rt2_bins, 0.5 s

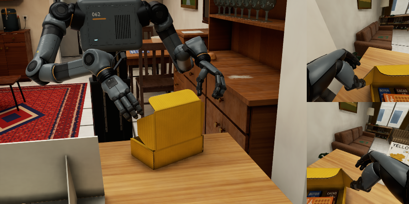R 643 -7 225, 4 50 -87, 100 -1 4, 48, tips 16 15 124, 26 79 125, 6 80 125, -15 78 121. L 532 297 223, 34 -35 -87, -76 -65 -3, 47, tips 17 -14 123, 26 -78 125, 6 -78 124, -15 -76 121. Base. Camera 1692 -204 589, -93 23 -30, 25 97 -3

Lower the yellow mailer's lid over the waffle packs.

0 147 134 129 121 128 199 117 128 128 128 128 128 128 128 128 128 128 128 128 147 134 129 132 132 58 117 128 127 128 128 128 128 128 128 128 128 125 128 128 128 128
